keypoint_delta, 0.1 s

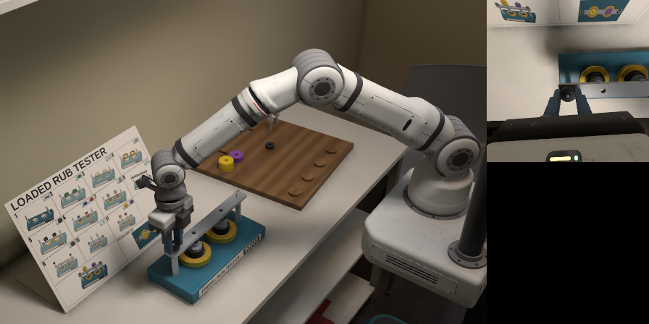R -158 1059 1135, 0 100 0, 54 0 84, 27. Base. Camera 1203, 0 58 81, 100 -1 0

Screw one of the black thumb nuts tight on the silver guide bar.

R500500499505501510497501491 B500500500
